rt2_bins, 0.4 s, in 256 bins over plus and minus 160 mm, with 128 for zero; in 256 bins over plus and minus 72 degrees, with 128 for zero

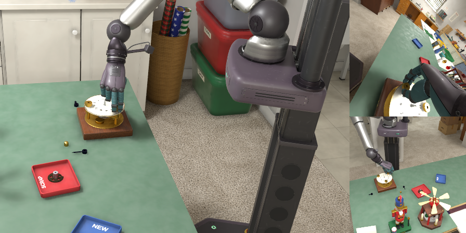R 480 21 99, 0 0 -100, -11 99 0, 14, tips 15 32 125, 24 60 125, 6 62 125, -10 43 56, -22 41 51. Base. Camera 260 1416 977, 2 -84 -54, -99 -9 11

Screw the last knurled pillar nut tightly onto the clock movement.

0 128 130 129 128 128 43 254 128 129 127 128 128 128 128 128 128 128 128 128 128 128 128 128 128 128
